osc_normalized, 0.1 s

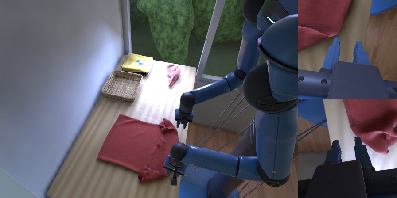R 243 -83 73, 0 0 -100, 98 21 0, 28. L 227 206 72, 0 0 -100, -100 10 0, 28. Base. Camera 256 602 1036, 18 -64 -75, -95 -30 3

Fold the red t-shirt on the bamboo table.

[0.054, -0.045, 0.060, -0.002, -0.007, -0.042, 0.40, 0.053, 0.039, 0.061, 0.002, -0.004, 0.043, 0.40, 0.000, 0.000, 0.000]
